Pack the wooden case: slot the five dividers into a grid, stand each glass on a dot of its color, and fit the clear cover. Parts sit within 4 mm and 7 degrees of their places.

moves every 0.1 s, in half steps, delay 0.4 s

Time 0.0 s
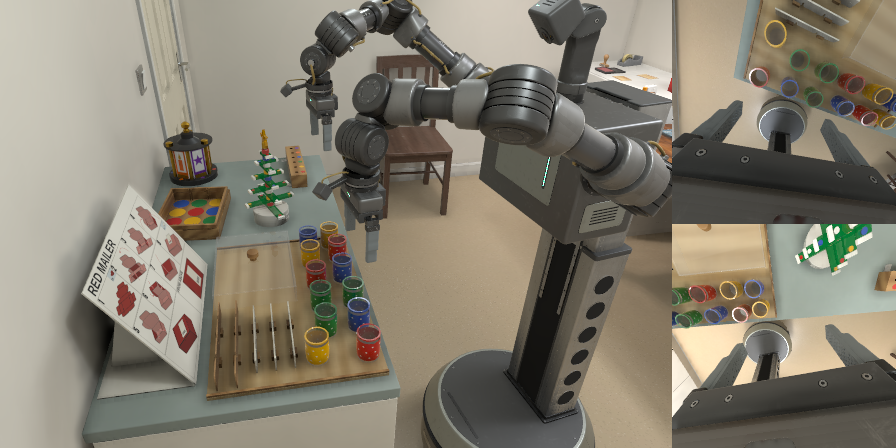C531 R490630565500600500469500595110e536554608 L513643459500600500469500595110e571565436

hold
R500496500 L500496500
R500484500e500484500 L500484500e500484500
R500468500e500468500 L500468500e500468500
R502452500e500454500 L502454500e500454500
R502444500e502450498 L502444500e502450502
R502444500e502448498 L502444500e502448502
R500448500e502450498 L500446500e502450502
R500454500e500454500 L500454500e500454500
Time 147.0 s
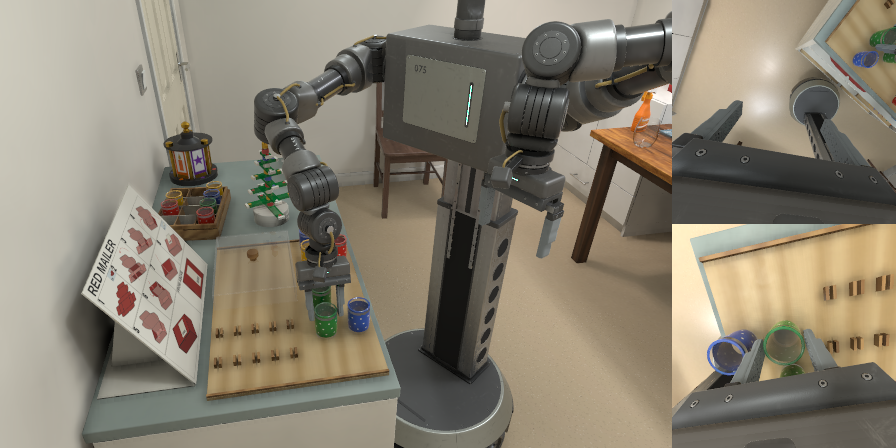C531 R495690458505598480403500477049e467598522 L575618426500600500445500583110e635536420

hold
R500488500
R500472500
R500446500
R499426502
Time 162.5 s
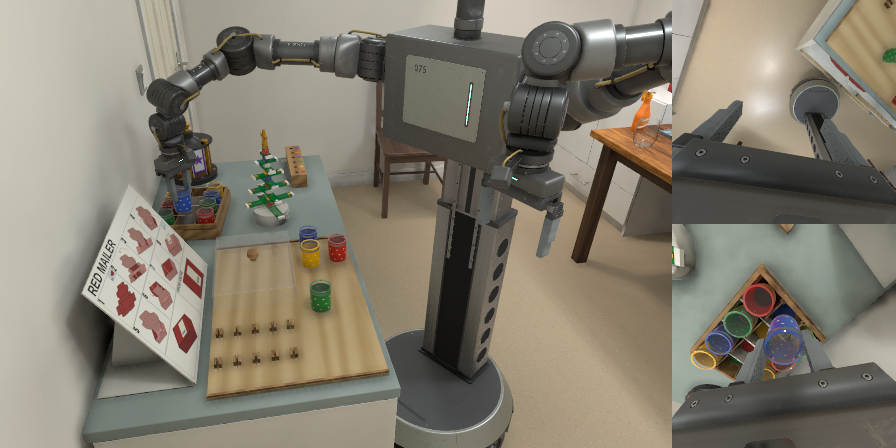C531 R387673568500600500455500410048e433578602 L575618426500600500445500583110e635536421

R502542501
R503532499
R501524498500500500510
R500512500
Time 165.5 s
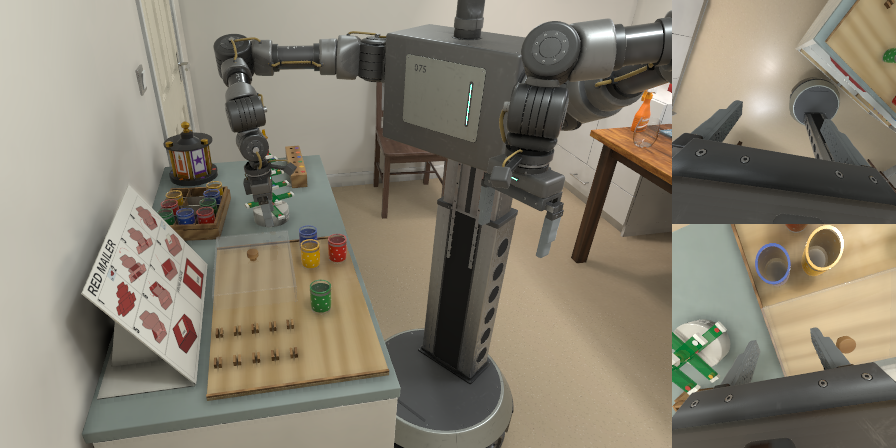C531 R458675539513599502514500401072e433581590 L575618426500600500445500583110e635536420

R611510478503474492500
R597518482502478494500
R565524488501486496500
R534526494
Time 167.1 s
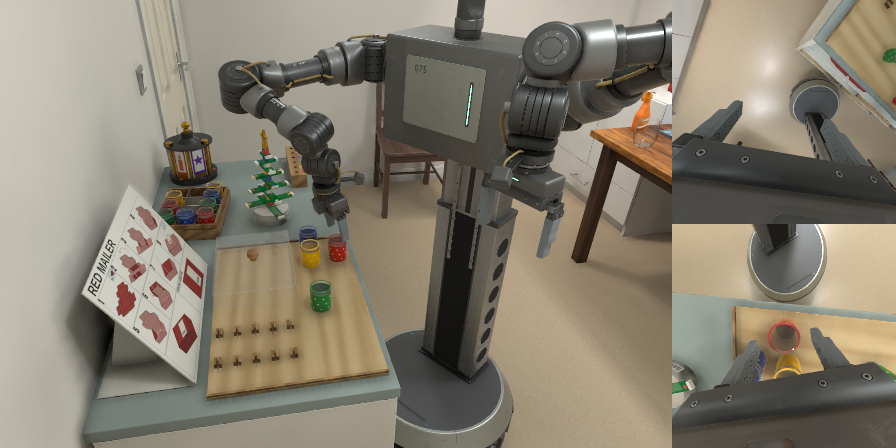C531 R502681530518598510547500412072e442590554 L575618426500600500445500583110e635536421

R500516500
R502508501
hold
R502508501500500500494
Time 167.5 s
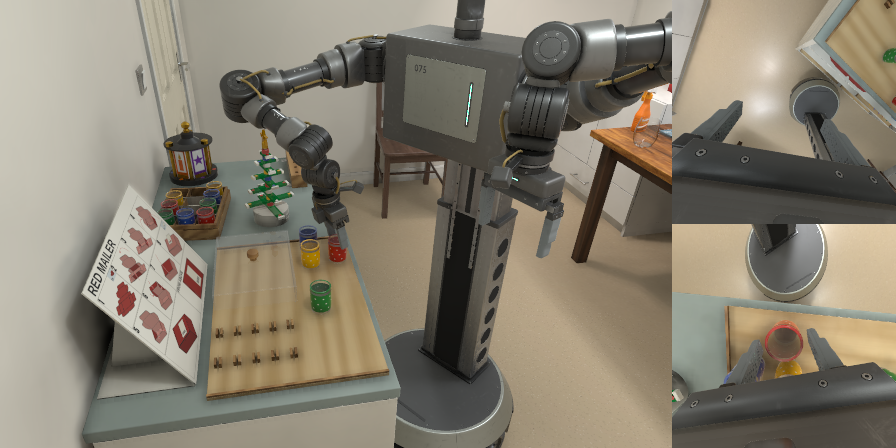C531 R501688531519598510547500412062e442596555 L575618426500600500445500583110e635536421

hold
hold
R502496501
R502480501
R500452500
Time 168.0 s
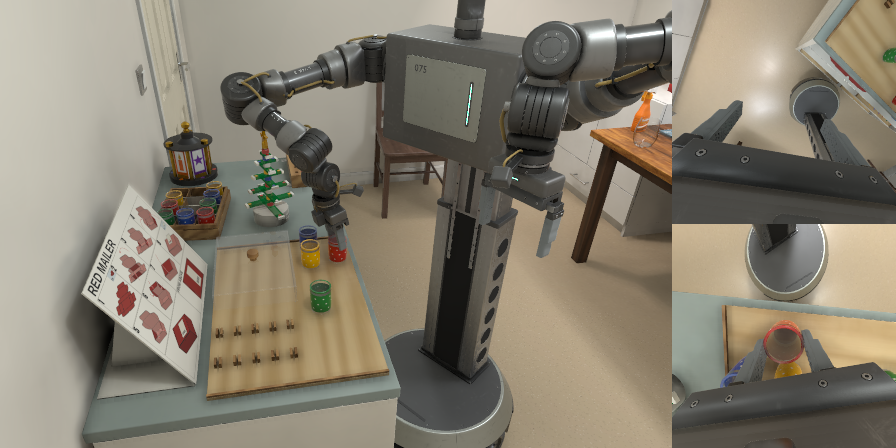C531 R501690531518598510547500412049e443597555 L575618426500600500445500583110e635536420

R500428500e494438498
R499404502500502500500e492414504
R492392504500506500500
R464406513500524500500
R434430522500544500500
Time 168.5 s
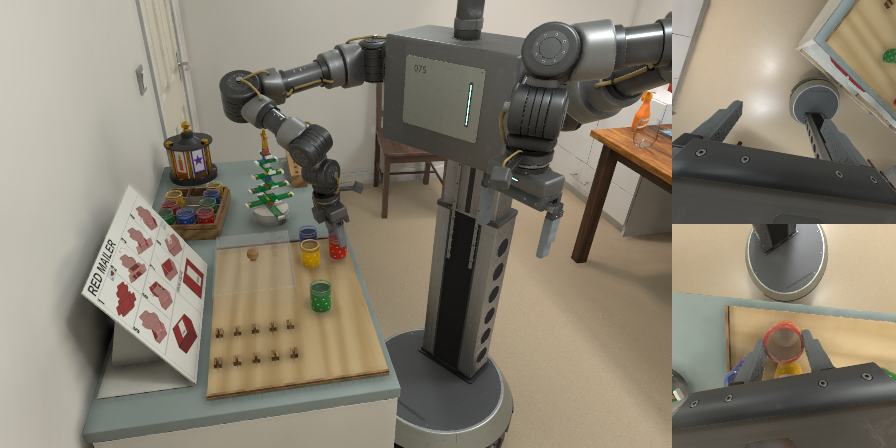C531 R501686531518598510547500412049e442594554 L575618426500600500445500583110e635536421

R407464532501560498500
R393486536501568498500
R388500538500570500500
R387500536499572502500e494502631
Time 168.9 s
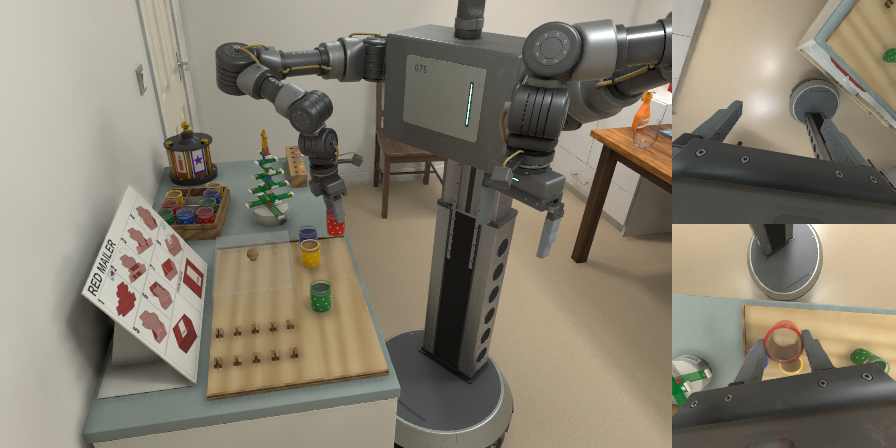C531 R499666531518598508542500409049e440577559 L575618426500600500445500583110e635536420

R389500535499572502500e502500621
R392498533500570500500
R390498539500572500500
R389500543502572501500
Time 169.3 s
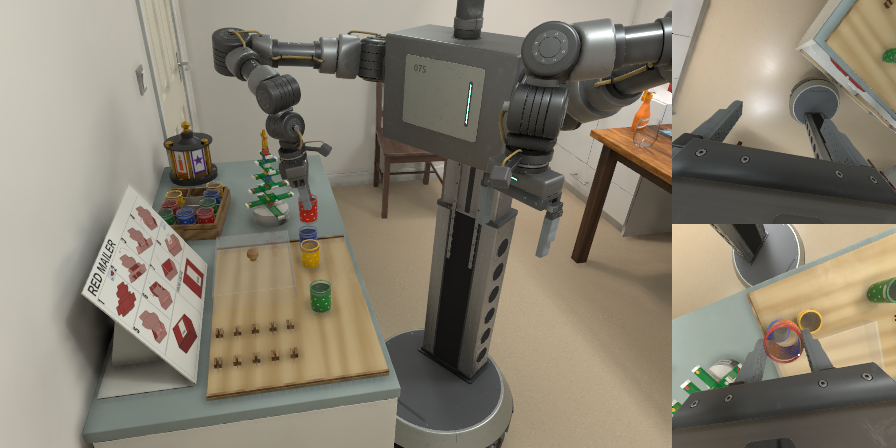C531 R479662538521598500499500400048e433575587 L575618426500600500445500583110e635536420

R390500550501572503500
R394500553499572502500
R399500557499572502500
R401500562500572500500
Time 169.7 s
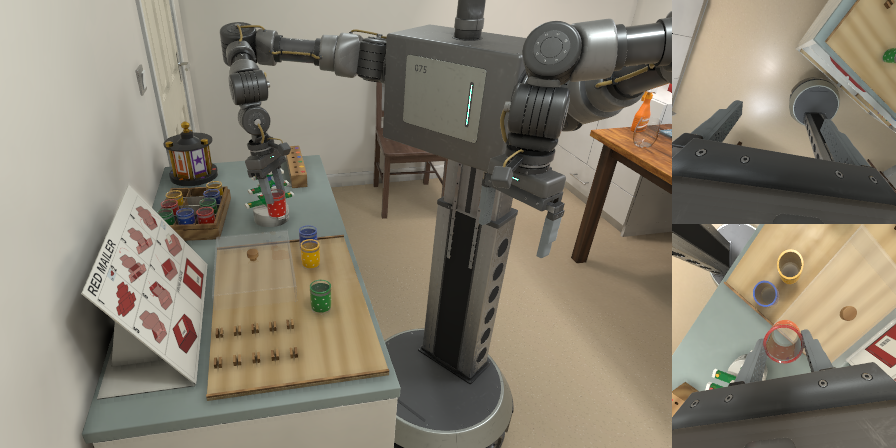C531 R457662545519598490451500413048e434576610 L575618426500600500445500583110e635536421

R404500567500570500500e523502558
R404500571500572500500
R406498574501572503500
R409498575501572503500
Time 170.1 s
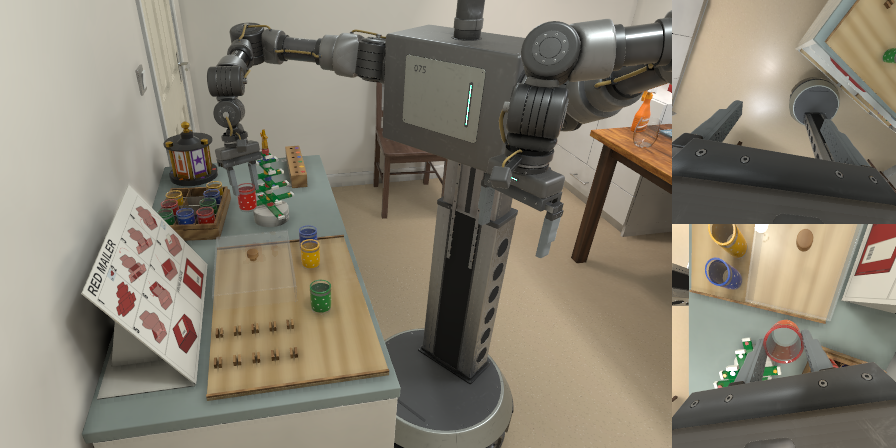C531 R436662555511598482415500447048e438578626 L575618426500600500445500583110e635536421

R408498579502572501500
R410500580500570500500
R410500580500570500500
R413502578499570502500
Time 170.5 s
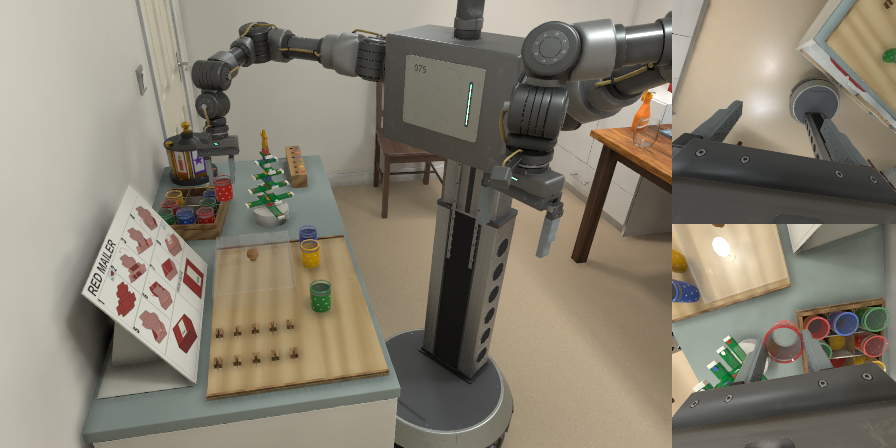C531 R417662569502598479400500493048e443579636 L575618426500600500445500583110e635536421

R421516573501564503500
R435532561502552501500
R461538535502532501500
R480534515e495502490
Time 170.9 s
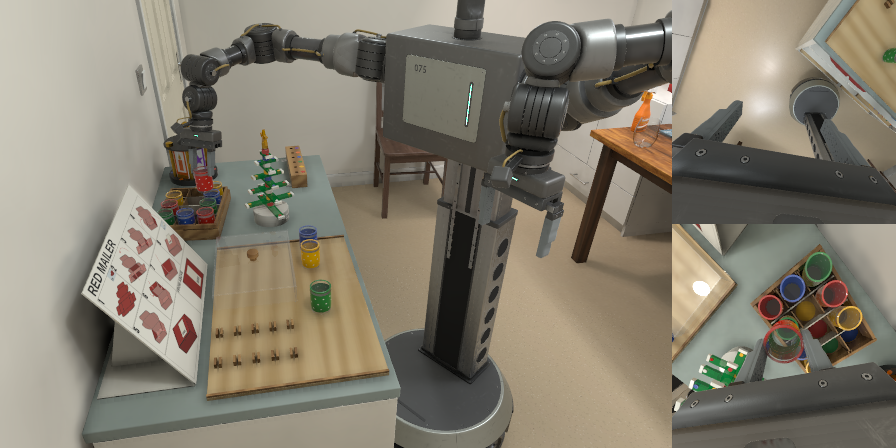C531 R398662585492598480409501541048e445581641 L575618426500600500445500583110e635536421

R496520501499504502500
hold
R503500499500500500500
hold
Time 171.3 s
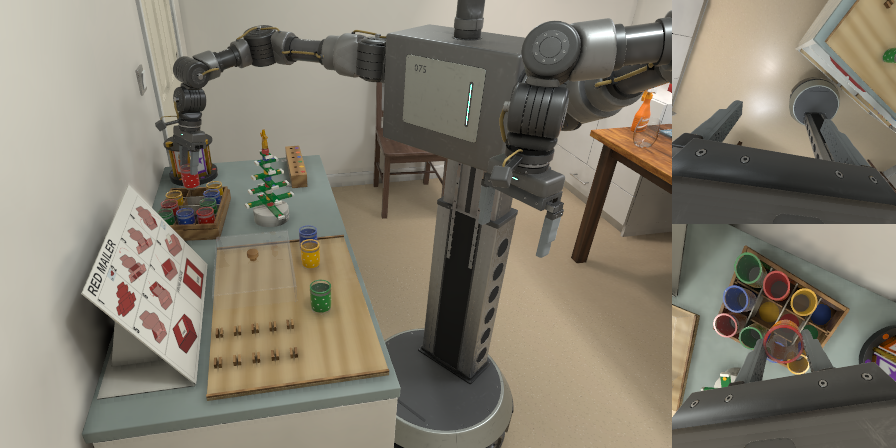C531 R385667597486598485430501571048e445583640 L575618426500600500445500583110e635536421

hold
R501508498
R503520499
R504536501
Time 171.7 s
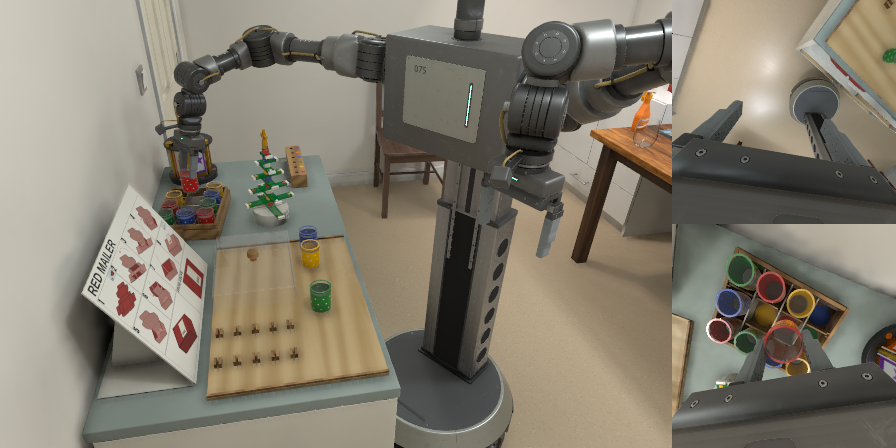C531 R385670598485598485431500573048e444583639 L575618426500600500445500583110e635536421

R504546501
R502552501
R500554500
R499548502
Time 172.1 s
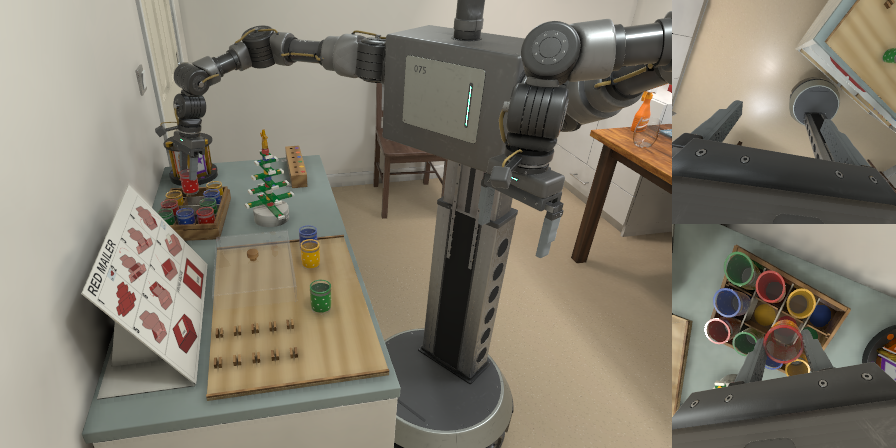C531 R385672598485598486431500572048e444583639 L575618426500600500445500583110e635536421

R502542501
R502532501
R500524500500500500510
R500512500
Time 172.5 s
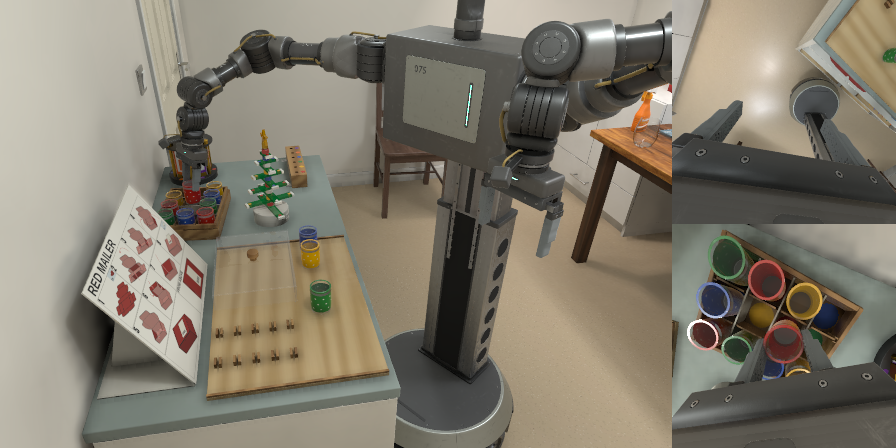C531 R385682598485598486431500572048e443587637 L575618426500600500445500583110e635536421

hold
hold
hold
R500500500
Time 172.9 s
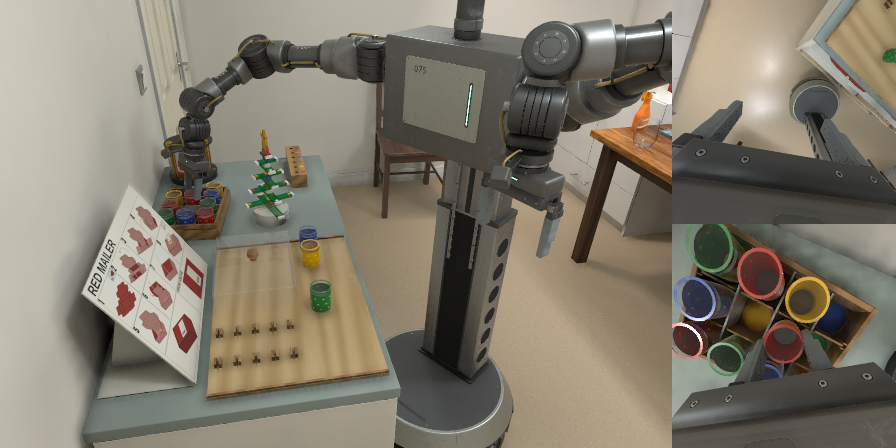C531 R385689598485598486431500572048e442590635 L575618426500600500445500583110e635536421

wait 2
R500486500
R501470498500498500500
R506444489500496500500
R515428473501490498514
R531436445503478499500
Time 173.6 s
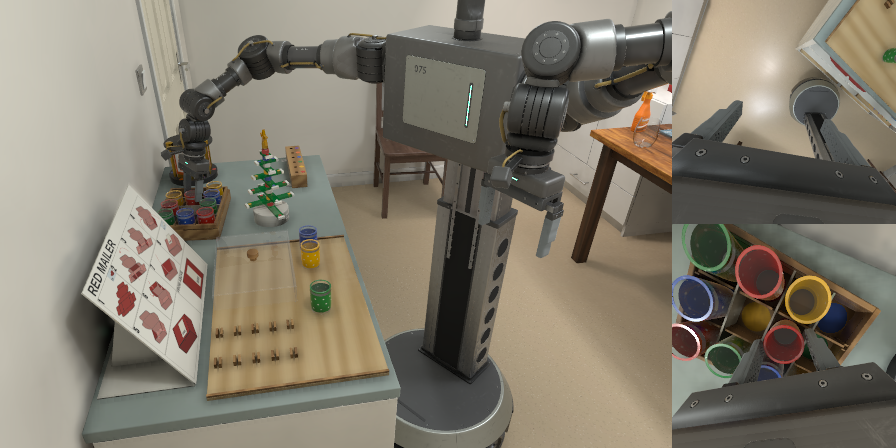C531 R385690598485598486431500572058e442590634 L575618426500600500445500583110e635536421

R547458417503466497500e489478477 Le500498500
R555484398505460497500e480484459
R556496394506460496500e476490446
R558502395506458496500e474494439
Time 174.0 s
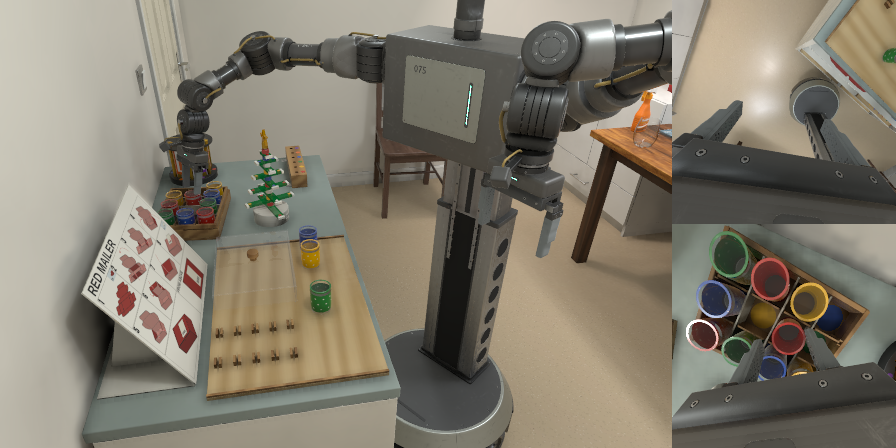C531 R386680596486598485429500570058e443586637 L575618426500600500445500583110e635536421

R558500395505458497500e476492433
R561498400505458497500
R567500402505456497500
R573500408505456497500
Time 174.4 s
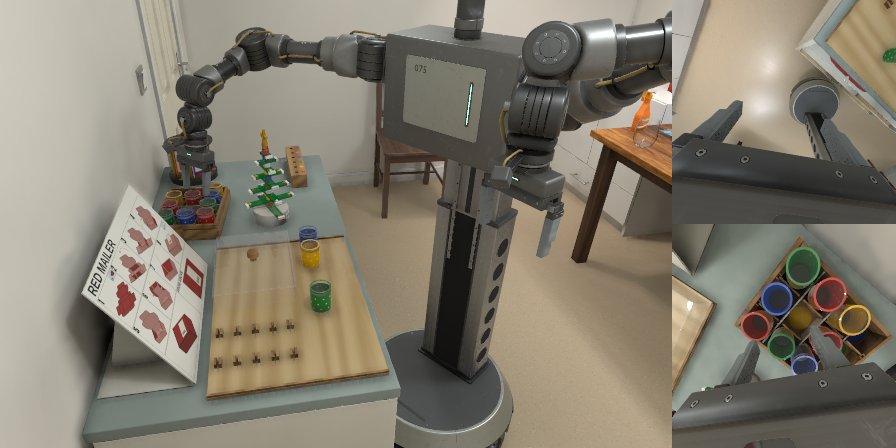C531 R396675578491598485414499551072e440583630 L575618426500600500445500583110e635536421

R580500413504456499500
R587500422504456499500e488490435
R595500431504456499500
R601498439504454499500
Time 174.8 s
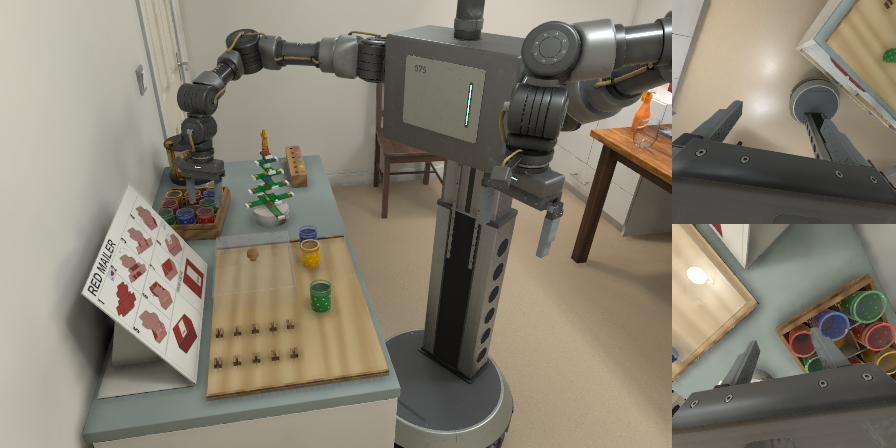C531 R408675558497599487403500523072e436582617 L575618426500600500445500583110e635536421

R606500449506456500500
R608500456506456500500
R611500464506458500500e501494429
R612500468504458501500e503492427
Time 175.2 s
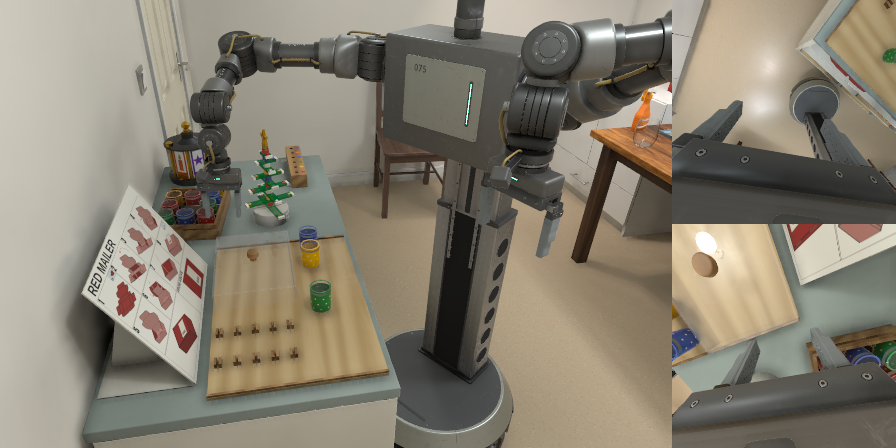C531 R425675541500600490400499493072e433581603 L575618426500600500445500583110e635535420

R615498471504458501500
R615498473506458502500
R612502474506458502500
R605510476504462501500
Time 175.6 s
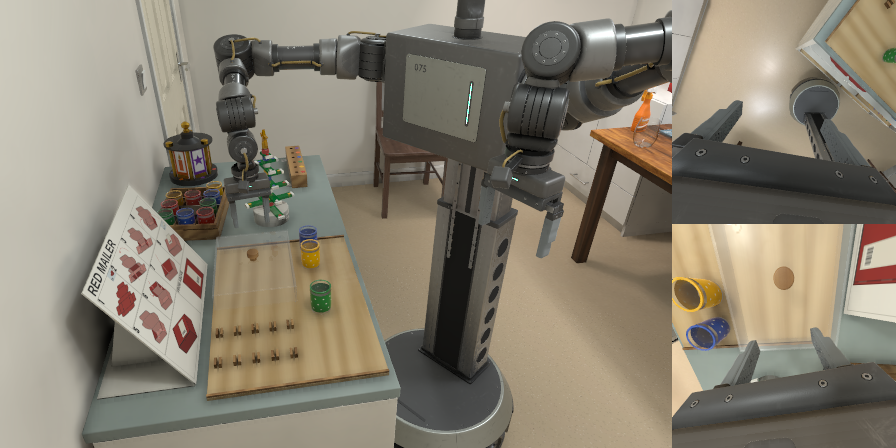C531 R447675532502600495407500463072e433581590 L575618426500600500445500583110e635536420

R592520478503468503500
R564526486502478501500
R534526492500488500500
R509518499500496500500
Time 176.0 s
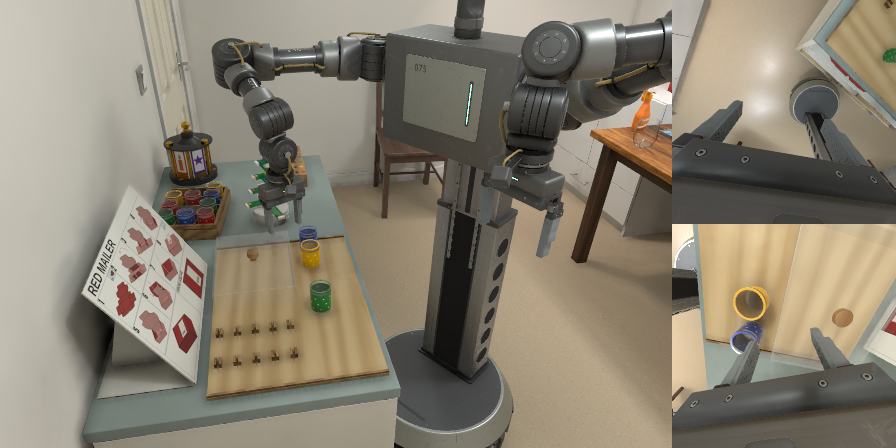C531 R469675527501600498422500438072e435580572 L575618426500600500445500583110e635536421

hold
hold
hold
hold
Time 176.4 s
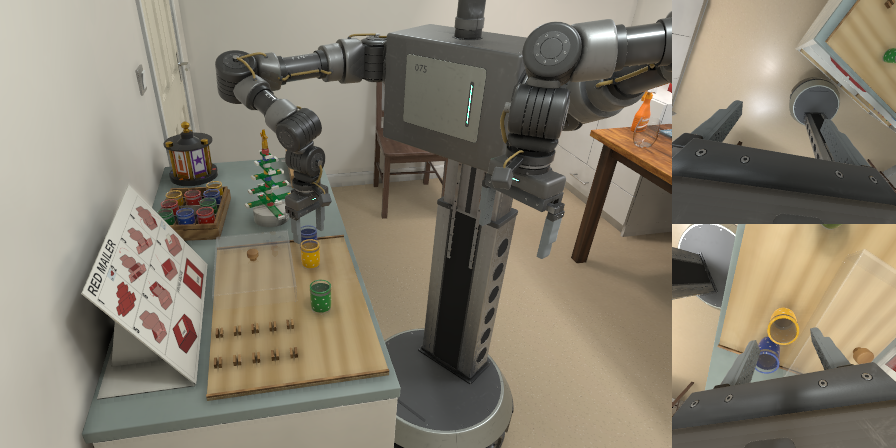C531 R483679524500600500433500426072e440585558 L575618426500600500445500583110e635536421

R499510502e501500498
R497522501
R499538502
R500544500500500500490
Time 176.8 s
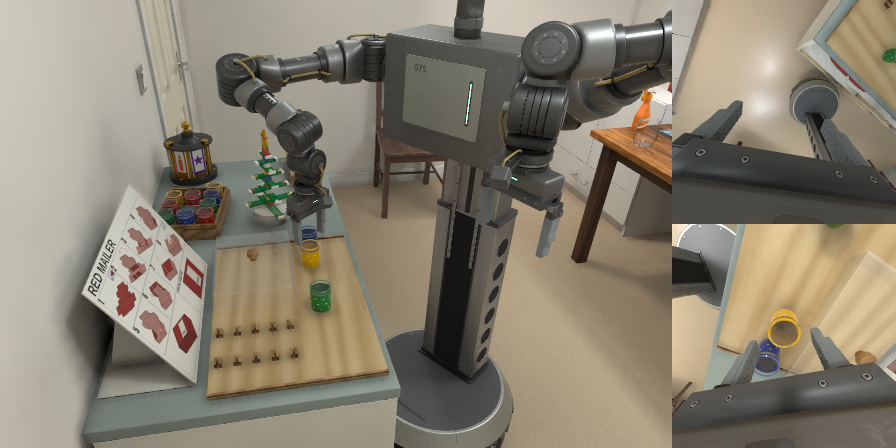C531 R483680524500600500433500426072e440586558 L575618426500600500445500583110e635536420

R500540500
R500528500
R500514500
hold
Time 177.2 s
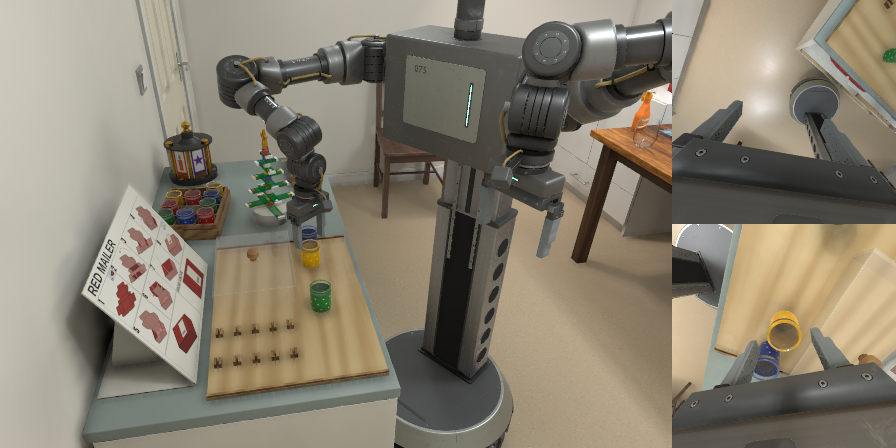C531 R483684524500600500433500426072e440588557 L575618426500600500445500583110e635536421

hold
R500500500500500500481
hold
hold
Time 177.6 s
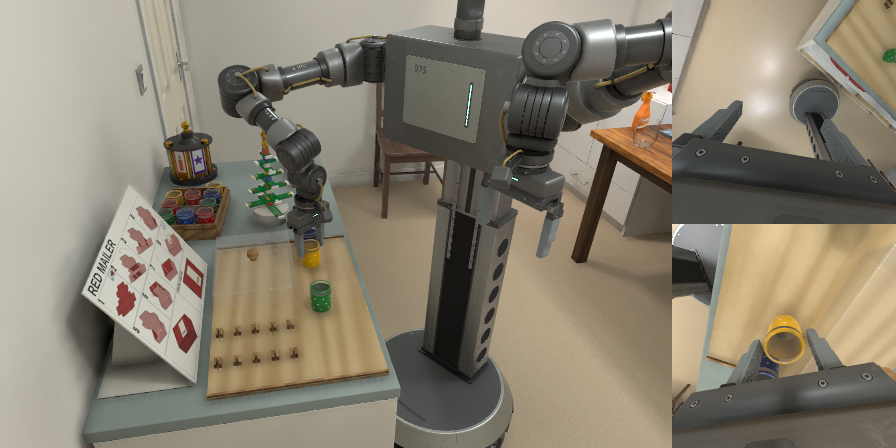C531 R483691524500600500433500426062e441593557 L575618426500600500445500583110e635536421

hold
R500502500500500500493
R500502500500500500504
hold
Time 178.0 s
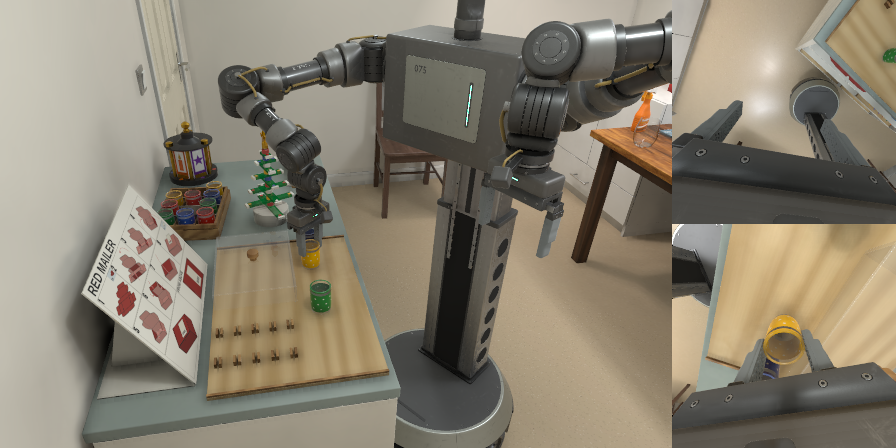C531 R483691524500600500433500426049e441593557 L575618426500600500445500583110e635536421

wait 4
R500488500
R500472500
R500448500
R499430502
R497406503
R489396507e496400518
R463412523500500500500e490398547
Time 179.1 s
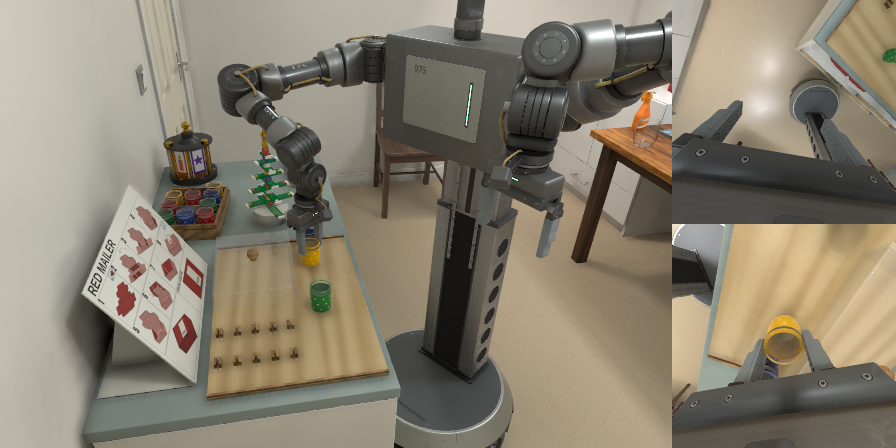C531 R483688524500600500433500426049e441591557 L575618426500600500445500583110e635536421

R434436541e480422586
R411466557e472464615
R403488562e475492618
R396498564e481502618
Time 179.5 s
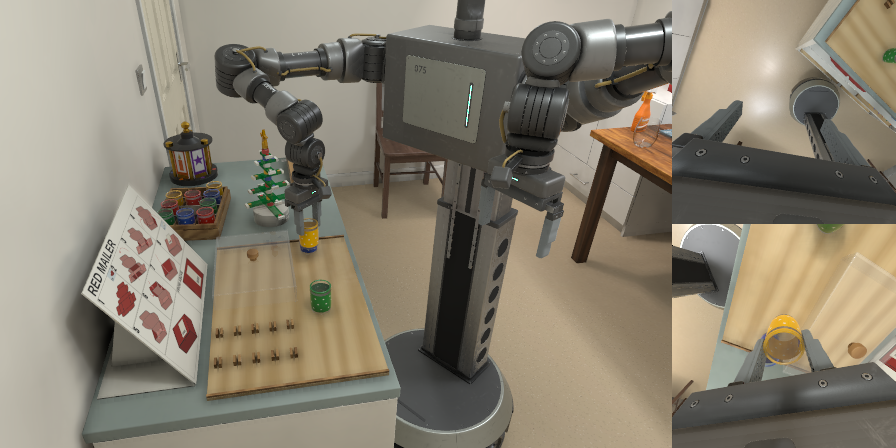C531 R482672524500600500433500426049e440578559 L575618426500600500445500583110e635536421

R397500562e490502611
R401500562
R404498561
R403498562
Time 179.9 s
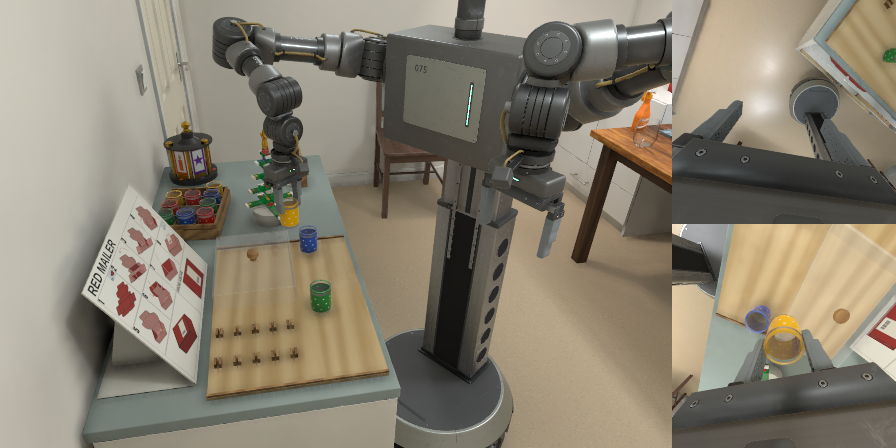C531 R467663534500600500433500426049e435568579 L575618426500600500445500583110e635536421

R401500562
R401500562
R399500563e509504554
R401498562e509498541
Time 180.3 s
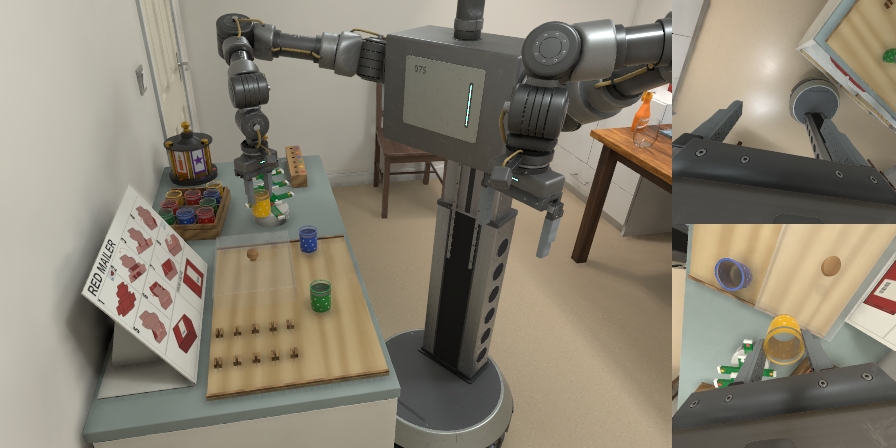C531 R447663546500600500433500426049e434569600 L575618426500600500445500583110e635536421

R402498560e507504530
R402498560501498503500e504514525
R401500562e502512513
R399502563e500502500
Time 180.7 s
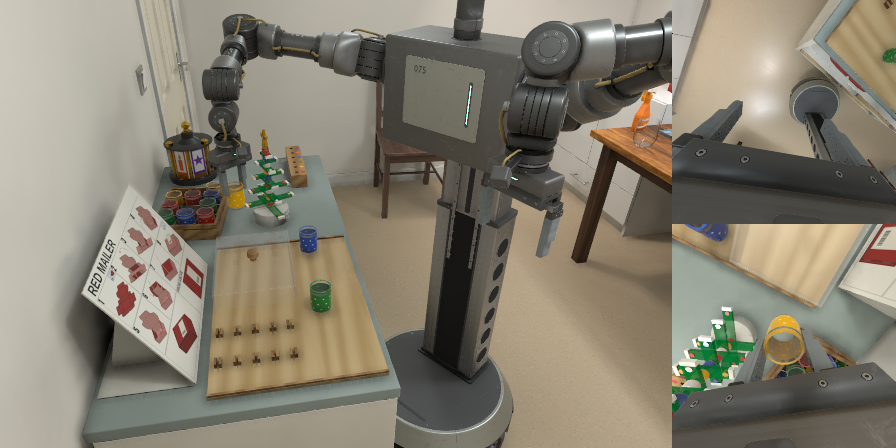C531 R427663559501600500433500426049e436571614 L575618426500600500445500583110e635536421

R402504560e496502486
R411514552
R426530545
R452538530
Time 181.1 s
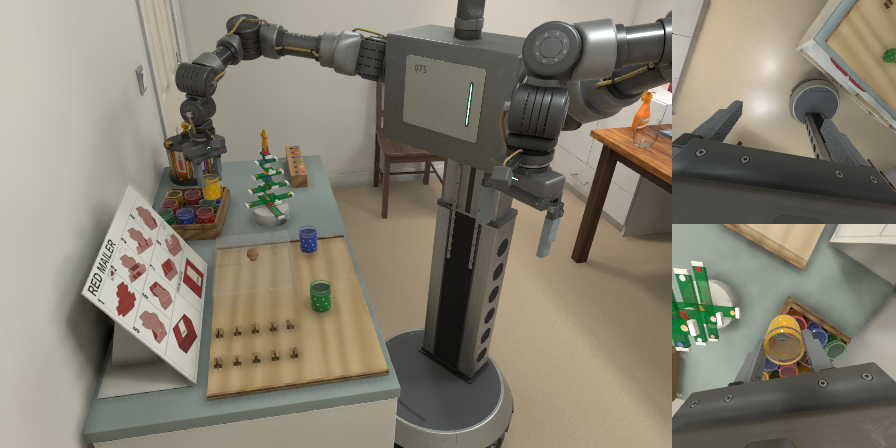C531 R407663571500600500434500425049e437573619 L575618426500600500445500583110e635536421

R477534513
R493522502
R501508498500500500500
hold
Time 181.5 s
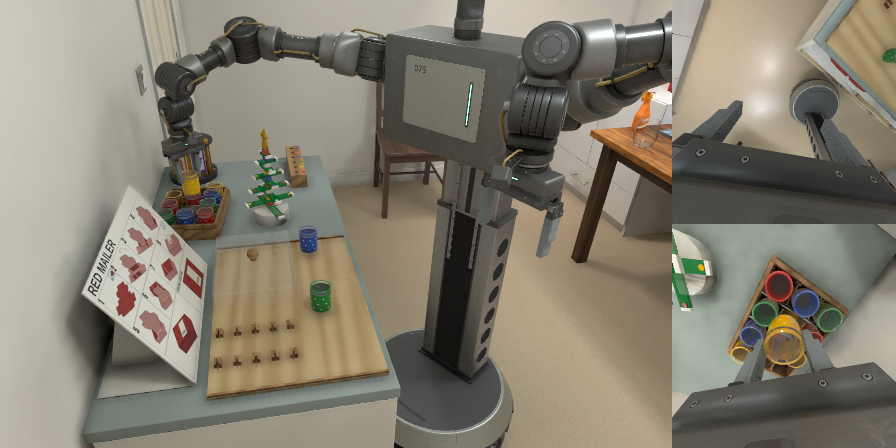C531 R390666582500600500434500425049e436575616 L575618426500600500445500583110e635536421

hold
hold
R500508500
R500520500
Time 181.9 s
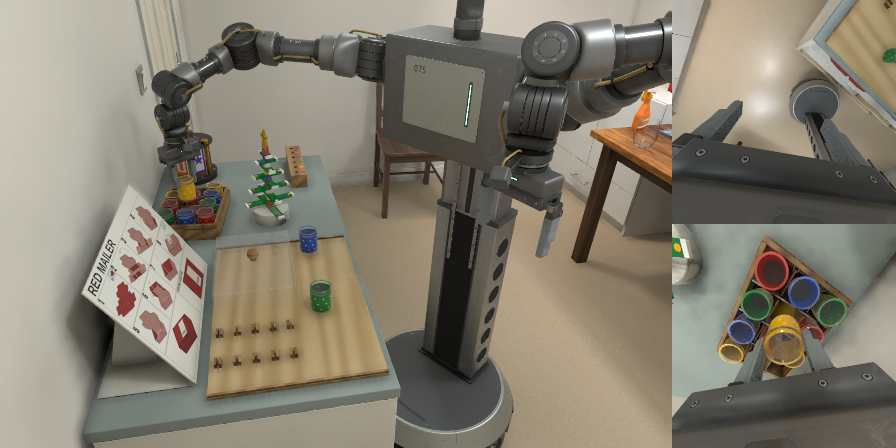C531 R386671584500600500434500425049e435577613 L575618426500600500445500583110e635536421

R501536498e497532495
R501548498
R500554500
R500552500
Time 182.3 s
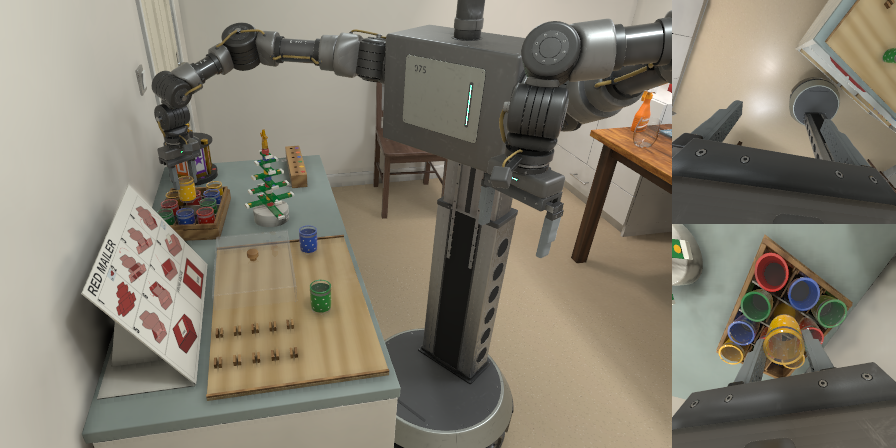C531 R386672584500600500434500425049e435578613 L575618426500600500445500583110e635536421

R500548500
R500542500
R500532500
R501522498500500500510
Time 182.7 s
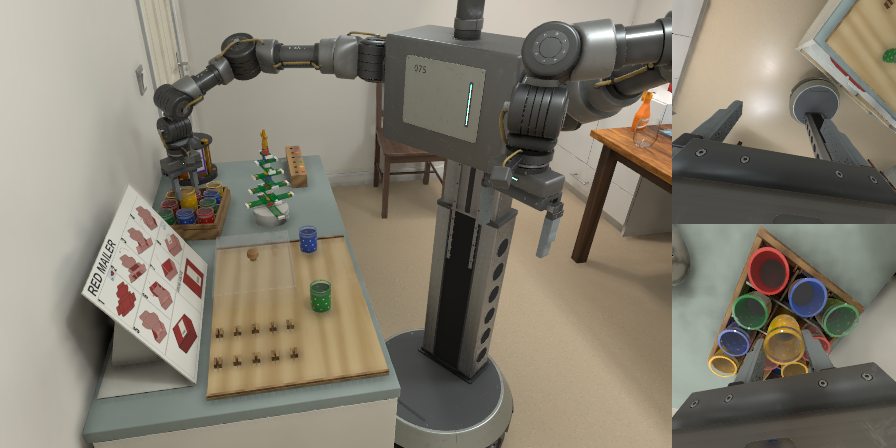C531 R386681583500600500434500425049e434584611 L575618426500600500445500583110e635536421

R500512500500500500509
R500504500
hold
hold
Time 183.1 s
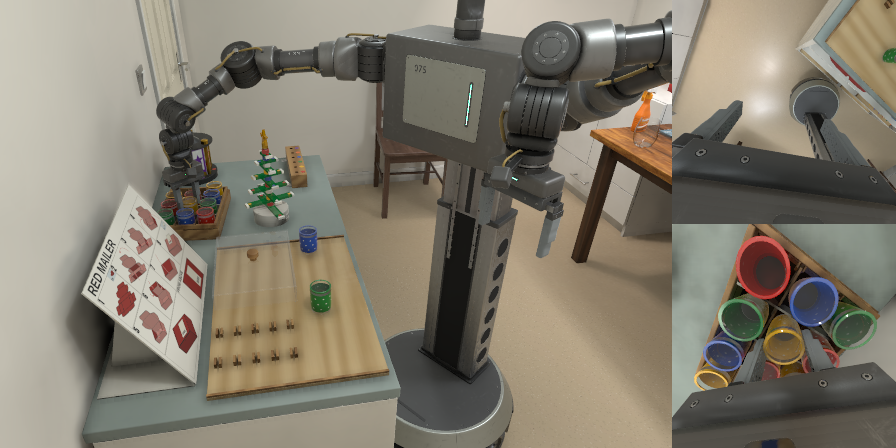C531 R386689583500600500434500425049e434589609 L575618426500600500445500583110e635536421

hold
hold
hold
R500486500
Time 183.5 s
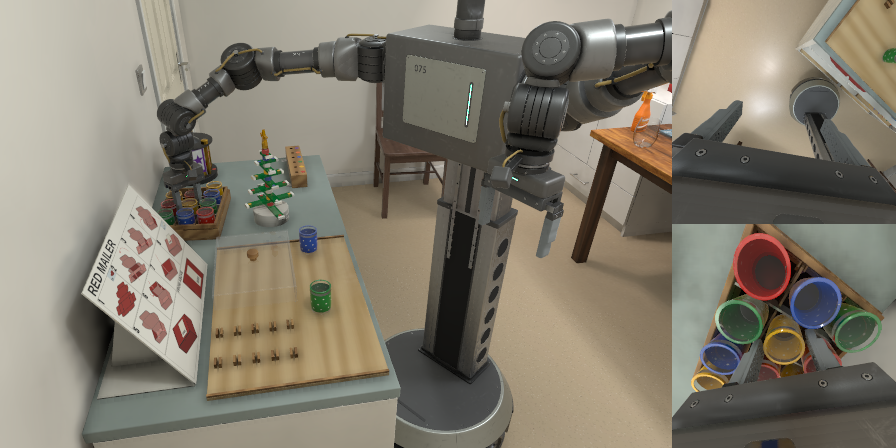C531 R386691583500600500434500425058e434590608 L575618426500600500445500583110e635536421

R503468499
R510440491
R522424480500500500514
R545432454
R569456432500498500500
R584482419
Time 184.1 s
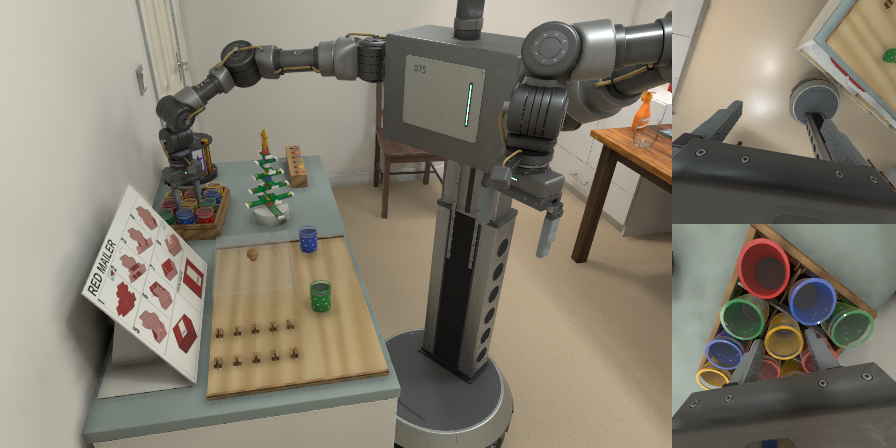C531 R387687583500600500434500425058e434589609 L575618426500600500445500583110e635536421

R586494415501498498500e496490480
R588502414501498498500
R586500413
R586500413
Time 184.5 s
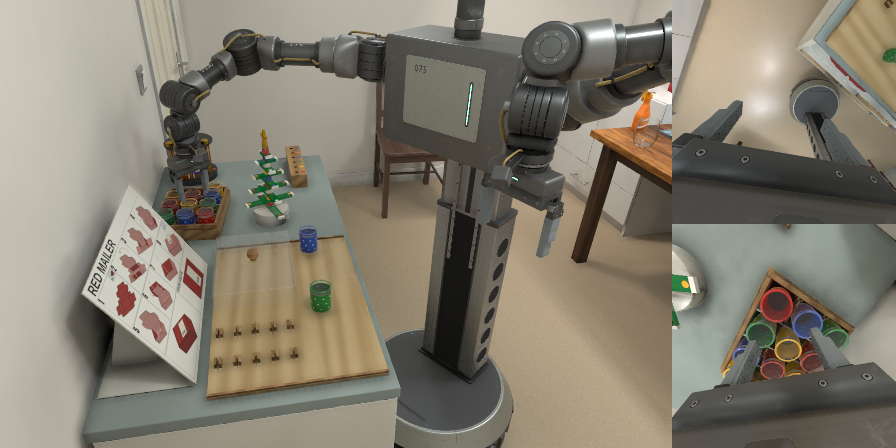C531 R397675573499600500434499424072e435582614 L575618426500600500445500583110e635536421

R586500415499498497500
R587500415e494500435 Le500500500
R588500414500498500500e495498427
R586500415500498500500e500502420
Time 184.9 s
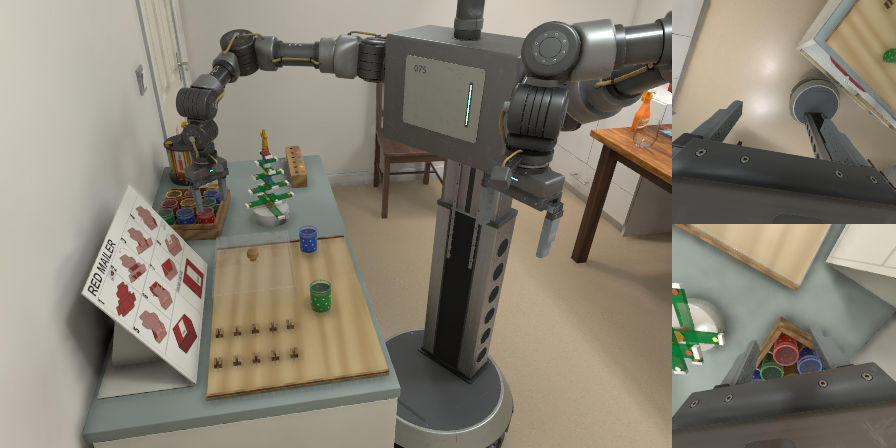C531 R414675556499600500435500424072e434581609 L575618426500600500445500583110e635536421

R586500413e501504416
R586500413500498500500e506502407
R586500415500498500500
R587500415
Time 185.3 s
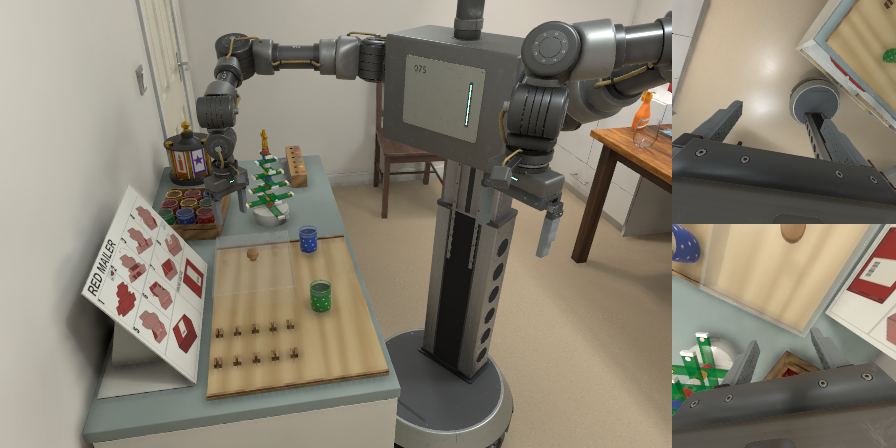C531 R431675539500600500436500423072e433581596 L575618426500600500445500583110e635536421

R588500414499498497500e527486395
R587500415498496499500e534482393
R586498415
R587498415500498500500
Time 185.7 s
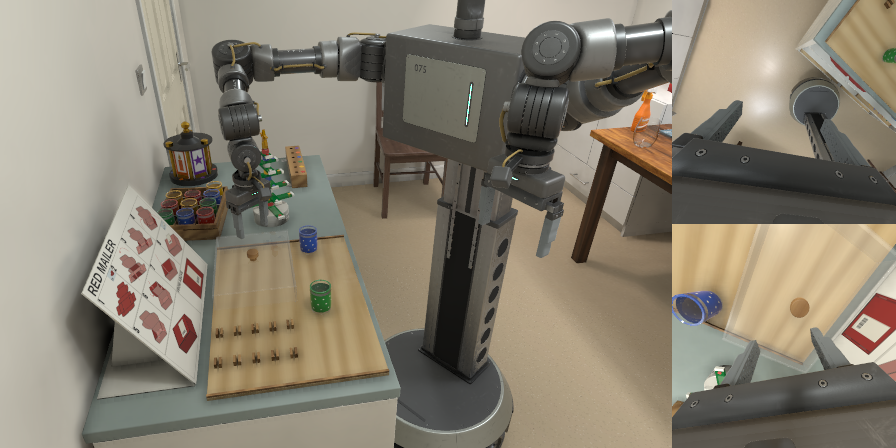C531 R448675522500600500437500422072e434582578 L575618426500600500445500583110e635536421

R586500415
R586500413501498498500e559502400
R586502415e567484400
R579508421500498500500e568486409
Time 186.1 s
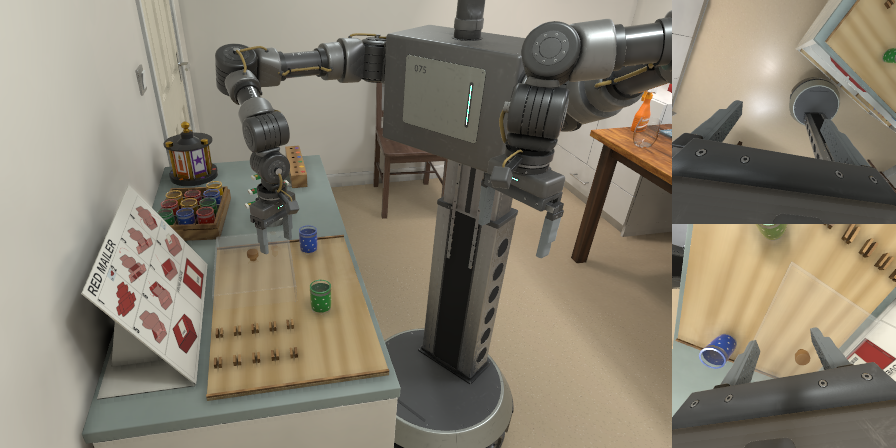C531 R465675505500600500438500421072e440580557 L575618426500600500445500583110e635536421

R573516427497498501500
R549526453
R525528477
R506520494
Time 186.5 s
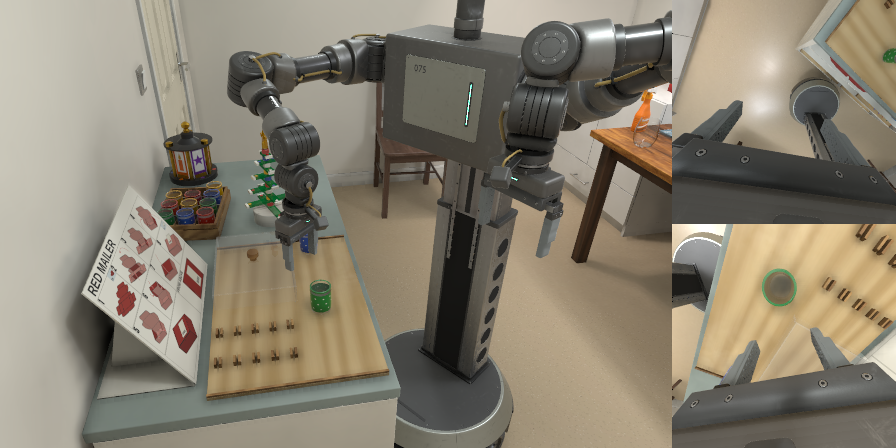C531 R482675488500600501439501421072e452580537 L575618426500600500445500583110e635536421

hold
hold
hold
hold
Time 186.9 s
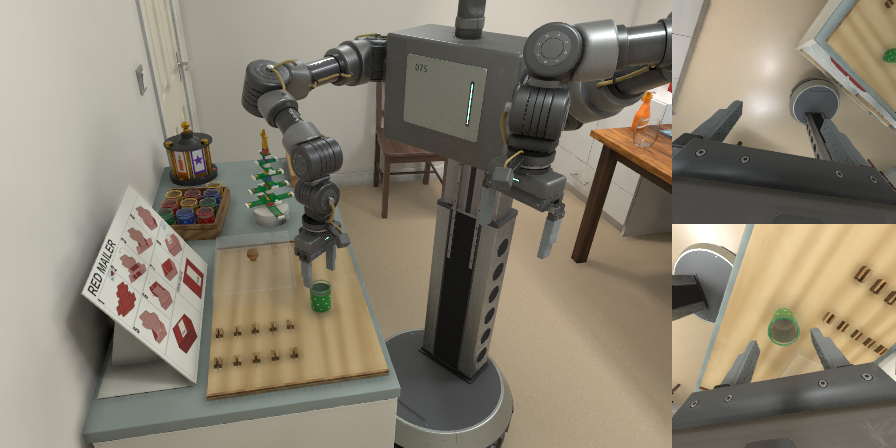C531 R491680480500600500440500420072e462583526 L575618426500600500445500583110e635536420

R500510500
R498522499
R500536500
R500544500500500500490
